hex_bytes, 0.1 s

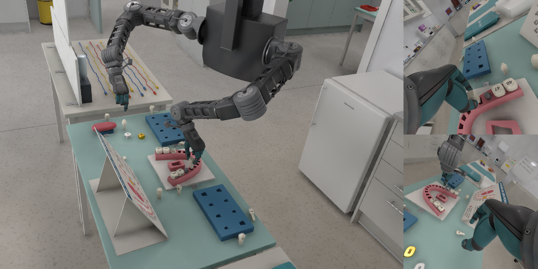R -274 842 1457, 0 100 0, 43 -1 -90, 29, tips 15 17 124, 15 77 125, 6 44 74, -10 40 66. L 51 988 1286, -1 100 2, -73 -2 69, 11, tips 15 -28 124, 16 -62 125, 7 -45 63, -11 -43 56. Base. Camera 1082, 5 55 83, 100 -9 0

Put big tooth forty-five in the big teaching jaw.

800800800800800800B3D8008008008008008008008008008008008008007FF81B800800800FFF800800800800800800800800800800800800800800800
